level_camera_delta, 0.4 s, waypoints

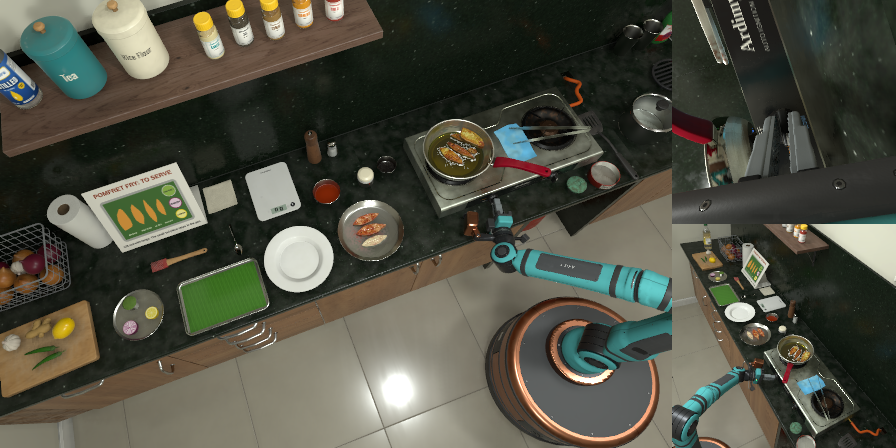R 491 1432 675, 5 22 98, -5 98 -21, 11. Base. Camera 1498, -5 92 39, 100 6 0

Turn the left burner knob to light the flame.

R502499499501498488513 B500500500
